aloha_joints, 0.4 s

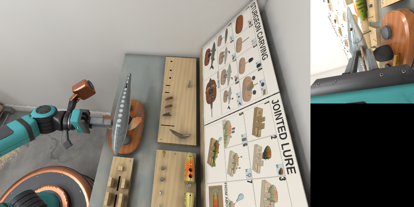R joints 3 -21 136 -98 56 26, 527 -205 987, 52 -84 -13, -7 12 -99, 24. Base. Camera 390 -524 1645, 40 30 -87, 56 -83 -3
[0.049, -0.358, 2.373, -1.718, 0.969, 0.455, 0.22, 0.000, 0.000, 0.000]

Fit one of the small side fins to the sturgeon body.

[-0.052, -0.392, 2.364, -1.616, 1.069, 0.414, 0.22, 0.000, 0.000, 0.000]
